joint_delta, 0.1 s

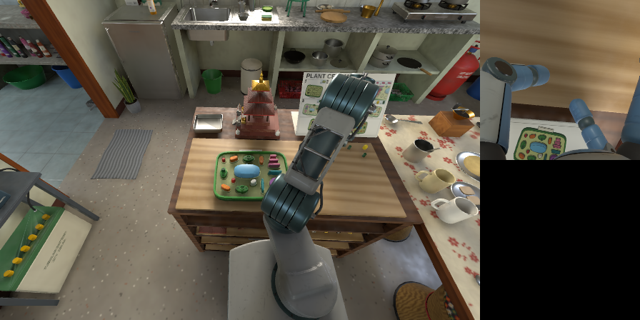R joints -13 49 37 84 -2 60 -85, 588 -220 97, 0 2 -100, 64 77 2, 40, tips 0 -29 158, 124 0 139, 0 30 157, -124 0 139. Torso joints 538. Base. Camera 14 163 742, 60 0 -80, 0 -100 0

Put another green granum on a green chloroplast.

R579445562393509536499501t500499499i500500500m500501500r501500500 B500500500
